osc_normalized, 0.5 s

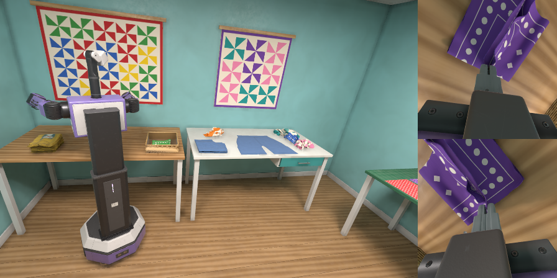R 509 -82 86, -27 -3 -96, 80 56 -24, 3. L 369 -14 85, 20 -33 -92, -4 -94 33, 2. Base. Camera -1508 218 881, 72 -57 -39, -59 -80 9

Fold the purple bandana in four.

[0.078, 0.198, -0.220, -0.100, 0.051, -0.205, 0.89, 0.093, 0.197, -0.221, -0.141, 0.096, 0.211, 1.00, 0.000, 0.000, 0.000]
